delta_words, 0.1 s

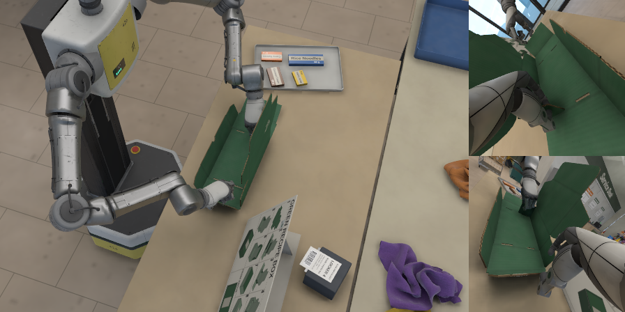R -32 1634 901, 17 97 15, 78 -23 58, 26, tips 15 22 122, 16 82 124, 6 47 81, -11 44 71. L 99 1676 1216, 28 96 -6, 21 0 98, 0, tips 17 -36 120, 21 -50 119, 7 -49 67, -11 -47 60. Base. Camera 1713, 1 83 55, 100 -1 0

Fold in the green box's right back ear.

R left 1 up 26 near 14 tipaway 4 cw 3 tipleft 10 open 2t500497501m500500500r499500500 L down 15 away 2 tipleft 1t502475491i504518487m500501502r500501500 B500500500
